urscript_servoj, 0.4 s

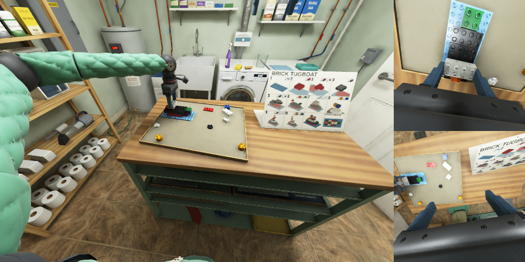R joints 130 36 -101 82 -60 107 -133, 787 -208 488, 0 0 -100, 0 -100 0, 110. L joints 105 42 -105 97 100 -84 -45, 824 203 90, 0 0 -100, -99 14 0, 62. Torso joints 562. Camera 148 7 469, 75 6 -65, 8 -100 0
servoj([2.2649, 0.6295, -1.7647, 1.4259, -1.0524, 1.8646, -2.3219]) # right
rq_move(0) # right
servoj([1.8367, 0.7317, -1.8375, 1.6905, 1.7526, -1.4590, -0.7840]) # left
rq_move(110) # left
set_torso([0.562])

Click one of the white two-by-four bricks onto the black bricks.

servoj([1.8255, 0.7340, -1.8389, 1.6926, 1.7419, -1.4503, -0.7829]) # left
rq_move(133) # left
